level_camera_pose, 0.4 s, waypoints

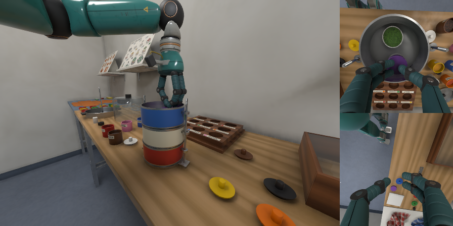R 336 -51 -179, 0 100 -1, 53 1 85, 24, tips 0 -21 145, 12 20 146, -12 20 147. L -1 58 359, -1 100 1, -68 -1 73, 8, tips 0 13 144, 12 -12 145, -12 -12 145. Base. Head 46 14. Camera 231, 0 24 97, 100 0 0
R584487205500600499553501585024t500500500i500500500m500500500 L500515340499600501432499573008t500500500i500500500m500500500 B500500500 E500500

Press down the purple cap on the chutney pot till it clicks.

R584487206500600499553501585024i500501500 L500517340498600500432499573037t500515505i500485505m500486505
